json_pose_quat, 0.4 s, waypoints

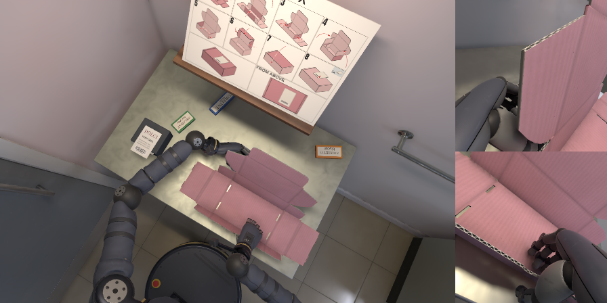R 437 27 18, -3 1 -100, 99 13 -3, 42, tips 15 17 124, 21 84 125, 4 66 124, -13 65 122, -28 67 109. L 630 186 57, -24 -79 -56, -96 29 0, 43, tips 15 -18 124, 21 -76 126, 4 -76 125, -12 -77 122, -27 -79 109. Base. Camera 434 114 1231, 17 13 -98, 63 -78 0
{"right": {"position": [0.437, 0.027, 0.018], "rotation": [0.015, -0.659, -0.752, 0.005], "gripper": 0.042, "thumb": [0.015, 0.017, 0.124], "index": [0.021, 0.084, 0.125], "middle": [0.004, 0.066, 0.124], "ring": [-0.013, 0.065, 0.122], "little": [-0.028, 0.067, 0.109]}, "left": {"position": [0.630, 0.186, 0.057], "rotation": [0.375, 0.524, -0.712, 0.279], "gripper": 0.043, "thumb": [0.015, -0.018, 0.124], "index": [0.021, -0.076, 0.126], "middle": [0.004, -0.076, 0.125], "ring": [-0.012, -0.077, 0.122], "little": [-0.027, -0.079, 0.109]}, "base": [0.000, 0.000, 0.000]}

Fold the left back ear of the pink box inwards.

{"right": {"position": [0.431, 0.024, 0.006], "rotation": [0.027, -0.650, -0.758, 0.032], "gripper": 0.029, "thumb": [0.015, 0.019, 0.124], "index": [0.021, 0.069, 0.124], "middle": [0.004, 0.065, 0.124], "little": [-0.028, 0.066, 0.110]}, "left": {"position": [0.630, 0.194, 0.054], "rotation": [0.374, 0.537, -0.700, 0.286], "thumb": [0.016, -0.017, 0.125], "index": [0.021, -0.077, 0.126], "middle": [0.004, -0.077, 0.126]}}
